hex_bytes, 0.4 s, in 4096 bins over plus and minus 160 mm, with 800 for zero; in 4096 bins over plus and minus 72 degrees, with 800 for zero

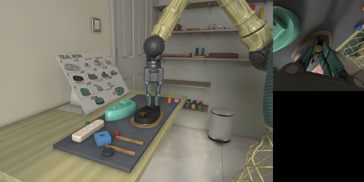R 71 233 725, 0 100 0, 100 0 -2, 19. Camera 306, 0 25 97, 100 0 0

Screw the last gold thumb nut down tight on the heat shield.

8037FF80A8007FE53EBC7
